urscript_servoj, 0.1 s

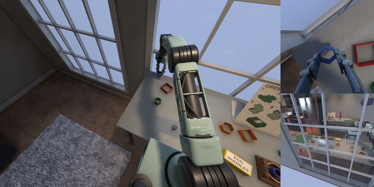R joints -28 66 -9 47 6 64 44, 661 283 92, 6 -2 -100, -36 -93 -1, 40. Torso joints 385. Base. Camera -14 165 710, 52 24 -82, 41 -91 0
servoj([-0.4974, 1.1509, -0.1504, 0.8250, 0.1054, 1.1231, 0.7606])
rq_move(180)
set_torso([0.385])
set_base([0.000, 0.000, 0.0000])

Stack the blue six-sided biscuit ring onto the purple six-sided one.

servoj([-0.4686, 1.0030, -0.1601, 1.0670, 0.1076, 1.0396, 0.7403])
rq_move(198)
